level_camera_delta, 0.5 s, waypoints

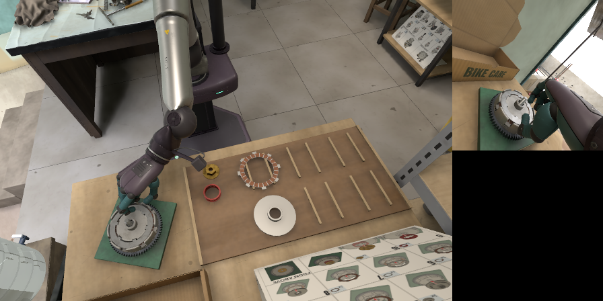R -252 603 226, -29 90 -32, -61 -43 -67, 13, tips 18 27 106, 17 66 108, 6 43 74, -10 40 66, -21 40 59. Camera 689, -5 84 54, 100 6 0

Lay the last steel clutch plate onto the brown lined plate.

R487482483521477488499t500501500i500500500m500500500r500500500l500499500
